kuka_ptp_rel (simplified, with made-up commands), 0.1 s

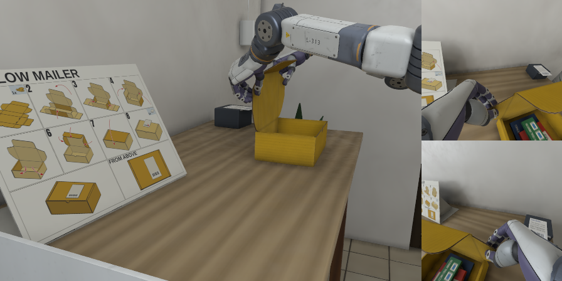R joints 66 32 -41 72 75 -68 36, 710 -145 976, -10 64 -76, 99 6 -8, 2, tips 15 38 124, 21 55 126, 4 55 125, -12 52 122, -27 53 110. L joints 78 43 -68 74 92 -55 40, 706 175 977, -7 -64 -76, -100 1 9, 3, tips 15 -38 125, 21 -59 125, 4 -54 126, -12 -52 122, -27 -54 109. Torso joints 612. Base. Camera 415 1091 1079, 40 -89 -24, -91 -41 0

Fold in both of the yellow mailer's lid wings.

R: PTP_REL {A1 -0.61, A2 1.06, A3 -0.93, A4 3.99, A5 -4.13, A6 0.33, A7 7.17}
R: GRIP(0.5)
R: SET_index({index_x -0.4, index_y -1.4, index_z -0.5})
R: SET_ring({ring_x -0.1, ring_y -1.1, ring_z -0.3})
R: SET_little({little_x 0.0, little_y -0.9, little_z 0.0})
L: PTP_REL {A1 1.40, A2 1.36, A3 -2.73, A4 4.00, A5 -5.11, A6 1.05, A7 8.95}
L: GRIP(0.0)
L: SET_thumb({thumb_x 0.4, thumb_y -5.6, thumb_z -2.5})
L: SET_index({index_x -0.5, index_y 2.8, index_z -1.1})
L: SET_middle({middle_x 0.2, middle_y 1.6, middle_z -1.1})
